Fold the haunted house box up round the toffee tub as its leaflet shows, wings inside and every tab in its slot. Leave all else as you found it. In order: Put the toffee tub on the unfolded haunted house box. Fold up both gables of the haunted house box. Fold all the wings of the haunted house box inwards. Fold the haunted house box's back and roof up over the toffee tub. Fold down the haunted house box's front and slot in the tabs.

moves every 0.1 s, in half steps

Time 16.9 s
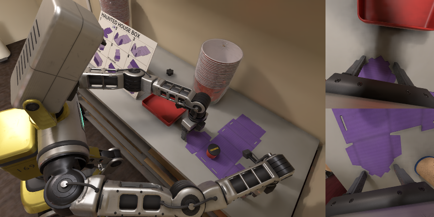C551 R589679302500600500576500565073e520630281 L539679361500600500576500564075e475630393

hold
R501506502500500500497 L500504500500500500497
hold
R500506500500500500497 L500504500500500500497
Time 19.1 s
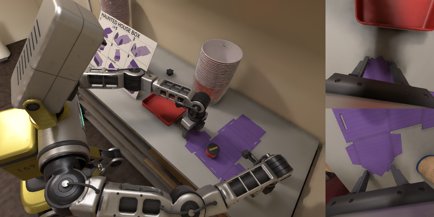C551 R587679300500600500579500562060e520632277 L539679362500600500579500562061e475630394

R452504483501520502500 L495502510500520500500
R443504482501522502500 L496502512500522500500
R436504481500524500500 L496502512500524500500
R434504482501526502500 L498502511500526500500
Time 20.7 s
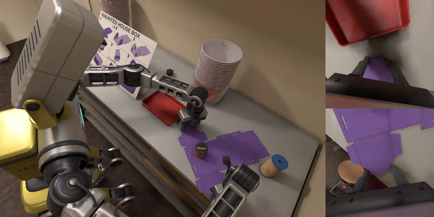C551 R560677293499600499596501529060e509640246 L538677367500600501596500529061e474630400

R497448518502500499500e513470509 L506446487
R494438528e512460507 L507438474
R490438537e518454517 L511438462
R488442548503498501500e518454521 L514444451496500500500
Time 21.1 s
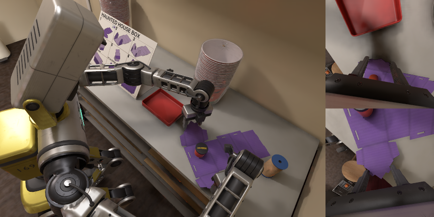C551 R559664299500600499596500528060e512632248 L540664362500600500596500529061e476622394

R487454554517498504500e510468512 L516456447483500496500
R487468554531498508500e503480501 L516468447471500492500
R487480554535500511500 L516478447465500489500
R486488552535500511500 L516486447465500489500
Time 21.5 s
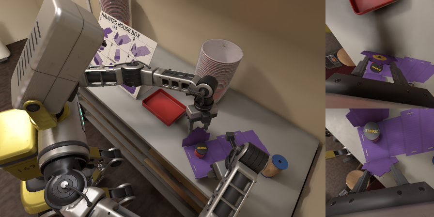C551 R556658309495598517596500529060e513628249 L543658352505598483596500529061e476620390

R486496549534500509500 L514494451467498490500
R488502545531500508500 L514500455470498490500
R491506539526500507500 L512504464474500493500
R492508529519500507500 L511506472481500496500
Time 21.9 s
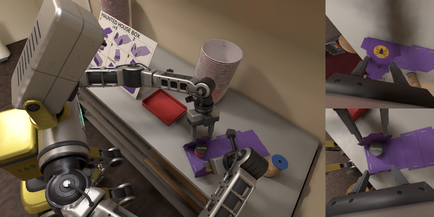C551 R553657319488591540596500529060e512631248 L546658341512591460596500529061e476624393

R498506508500500500500 L504504491499500498500
R505502485482500495500 L497500514517500504500
R514502455471500492500 L487498544530500510500
R522506429466500491540 L480504569535500511540
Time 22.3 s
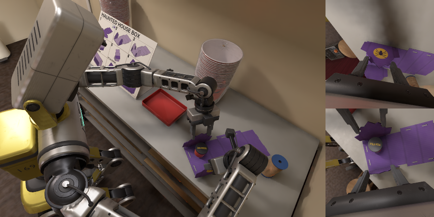C551 R554657314491596528596500529063e513630249 L544657347508596473596500529062e476622391

R526522417462500489540 L476522582535500511540
R526530422465500489531 L478532578533500510534
R516522450480500494500 L485522547520500506500
hold
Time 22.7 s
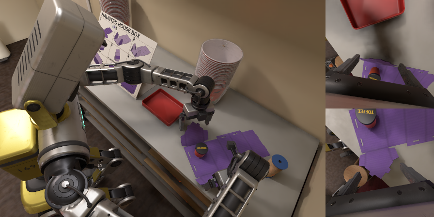C551 R558662301497600509596500529109e511628247 L540662360503600492596500529110e475622396

R501500497497500499500 L499500503
hold
R501500502 L500500500
R501506502 L499506498501500502500
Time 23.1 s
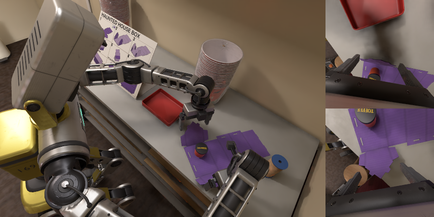C551 R558662301497600508596500529109e511628247 L540662360503600492596500529110e475622396

R499538503494500499500 L500538500507500503500
R499568506491500496500 L502570499509500504500
R496570517493500497500 L506570487
R491552527 L509550473
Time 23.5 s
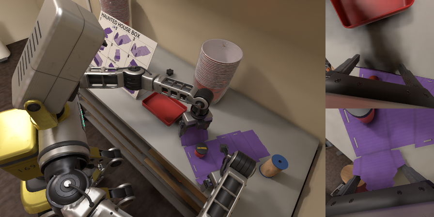C551 R558675303499600503596500529109e511632248 L541675358501600496596501529110e476626392

R491528527507500503500 L509526473495500496500
R493510523515500505500 L507510477487500494500
R493500523518500505500 L507500477482500495500
R492498529518500505500 L508498471481500496500
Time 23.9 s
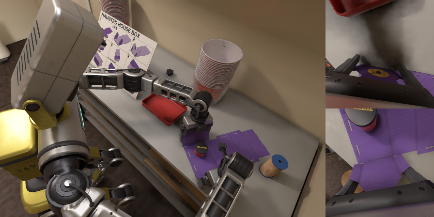C551 R556676308496599513596500529109e511634248 L543676353504599487596500529110e476628391

R490496530518500505500 L508496469483500496500
R490496530518500505500 L508496469483500496500
R490496530516498506500 L508496469483502496500
R490496530518498505496 L508494469481502496495
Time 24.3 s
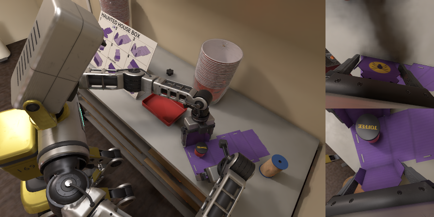C551 R555674313493597523596500529110e511635248 L544674348507597477596500529110e476629392

R494496528520500506500 L506494472480500494496
R494496520521500508490 L506496480480500494490
R497500514515500505460 L503500486486500497460
hold
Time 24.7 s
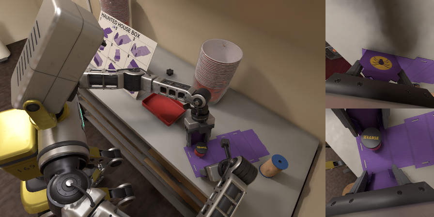C551 R554672317490593535596499529067e510636247 L545672344511593465596500529075e475631394

hold
R498508501 L502506499498500501500
hold
hold
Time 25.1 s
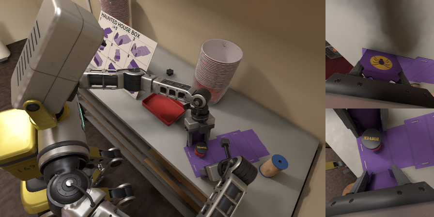C551 R554672317490593536596499529066e510636247 L545672344511593464596500529066e475631394

hold
R500508500499500503510 L501506502500500500540
L501506502500500500540
L501506502500500500532
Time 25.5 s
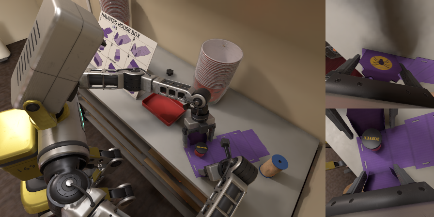C551 R554672317489593536596500529077e510636247 L545672344511593465596500529106e475631395

R500508500500500500497 L502506499
hold
R500508500501500502496
L499500506
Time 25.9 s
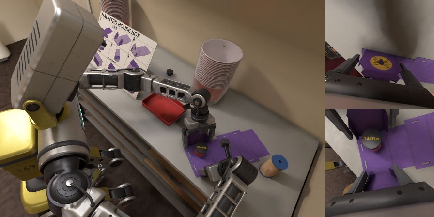C551 R554672317489593536596500529073e510636247 L545672344511593465596499529110e475631395

R500508500500500500503 L492478529500502500500e496502527
L487458546501512494500
L488462545505538482500
R500508500501500502497 L493478533512560471500
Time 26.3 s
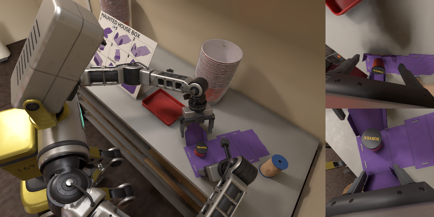C551 R554672317490593536596499529076e510636247 L543666352512593465598493516110e474631402

L497490521518570465500
L501498513523570462500
L503502508526568460500
L502502503527566461500
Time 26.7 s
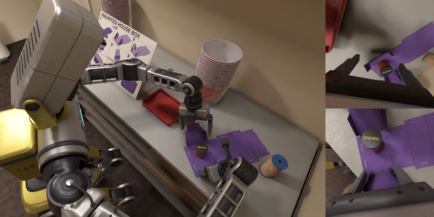C551 R554672317490593536596499529074e510636246 L543664355523593472587467462110e472630409

L504504500527566461500
R500508500498500501503 L506504498529566460500
L506504498528564458500
L505502497524558463500
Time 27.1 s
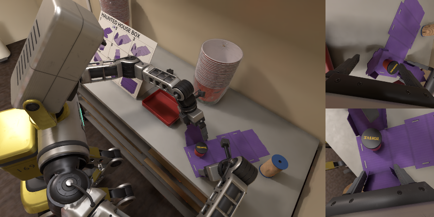C551 R554672317490593536596499529077e510636247 L544665355541588477538461416110e470631414

R500508500501500502497 L502502499515534479500
hold
hold
hold
hold
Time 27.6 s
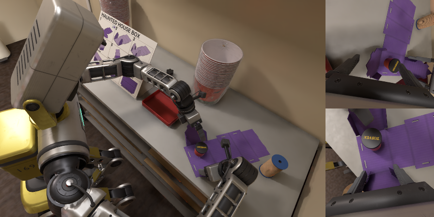C551 R554672317490593536596499529074e510636246 L544665355544587477528462412110e469631416

L509498480511498491500
L516494459523494483500
R500508500 L520492449527492478500
L519494452528490477500e520486438
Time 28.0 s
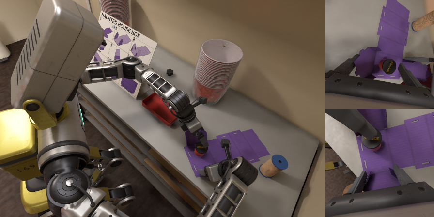C551 R554672317490593536596499529074e510636246 L547664348553584490528472408110e472627408

L515502457531492478500
R500508500498500501535 L511516462534494479500
L506532472538496481500
L503540482537498484470
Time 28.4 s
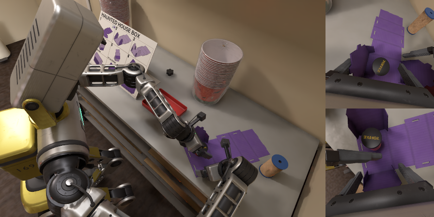C551 R554672317490593536596500528110e510635247 L549667339566574514529492405110e476626394

L501526497522498491500
L496510509507500496460
L495502518
L496502517500500500460
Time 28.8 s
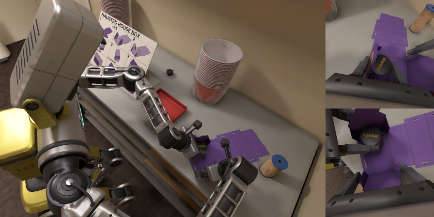C551 R554672317490593536596500528110e510635247 L549670340569569521529500404058e476626392

L498500508500500500460
L499502503498500501460
L501502502500500500460
L501502502501498502460
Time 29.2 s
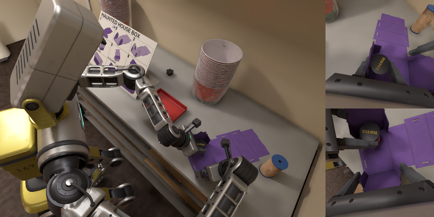C551 R554672317490593536596500528110e510635247 L548670342569569521529499404051e476626393

hold
hold
hold
hold
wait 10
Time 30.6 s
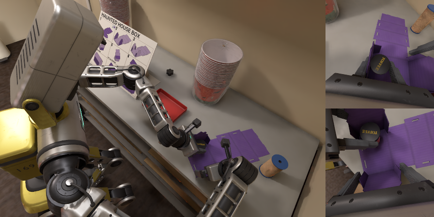C551 R554672317490593536596500529110e510635247 L548670342569569521529500404051e476626393

hold
hold
hold
hold
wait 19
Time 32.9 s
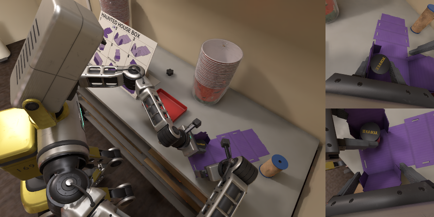C551 R554672317490593536596500529110e510635247 L548670342569569521529500404051e476626393

hold
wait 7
R499506498
R504502488501498502500
R509500473503498501500
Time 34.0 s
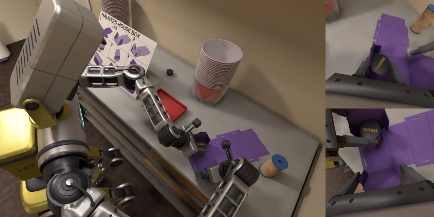C551 R554672315489593536596500530110e510635246 L548670342569569522530500404051e476626393

R515502457506500501500
R517508452506500501500
R510508467
R502502489503500501500
